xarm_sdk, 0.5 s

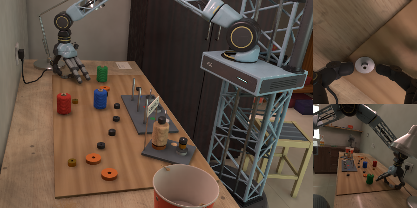R 681 -548 16, 0 1 -100, -50 87 1, 42, tips 0 -33 158, 30 124 157, 0 32 160, -30 124 157. Camera 1171 1009 623, -52 -75 -41, -85 52 11
arm.set_servo_cartesian([680.7, -548.1, 16.4, 179.2, 0.3, -150.3])
arm.set_gripper_position(233)
arm.move_thumb(0.0, -33.3, 157.8)
arm.move_index(30.3, 124.4, 157.0)
arm.move_middle(0.0, 31.7, 160.0)
arm.move_ring(-30.3, 124.4, 156.9)

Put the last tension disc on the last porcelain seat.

arm.set_servo_cartesian([680.2, -548.5, 11.6, 179.3, 0.3, -150.3])
arm.set_gripper_position(153)
arm.move_thumb(0.0, -26.4, 157.7)
arm.move_index(30.3, 125.1, 156.5)
arm.move_middle(0.0, 23.1, 160.0)
arm.move_ring(-30.3, 124.5, 156.9)
